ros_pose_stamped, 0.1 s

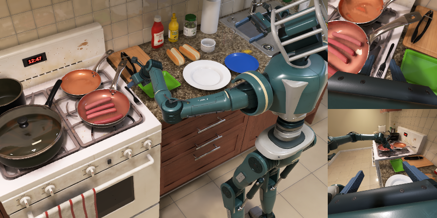R 395 -56 1264, 14 94 -31, 98 -9 16, 110. L 572 471 1044, 56 23 -80, 22 -97 -13, 44. Camera -716 1143 2272, 60 -40 -69, -54 -84 2
right_pose: {position: {x: 0.3952, y: -0.0561, z: 1.2636}, orientation: {x: -0.567, y: -0.579, z: -0.474, w: 0.344}}
right_gripper: {position: 0.1100}
left_pose: {position: {x: 0.5722, y: 0.4707, z: 1.0442}, orientation: {x: -0.944, y: -0.086, z: -0.305, w: 0.095}}
left_gripper: {position: 0.0441}

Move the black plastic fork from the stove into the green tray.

left_pose: {position: {x: 0.5686, y: 0.4548, z: 1.0353}, orientation: {x: -0.951, y: -0.013, z: -0.292, w: 0.103}}
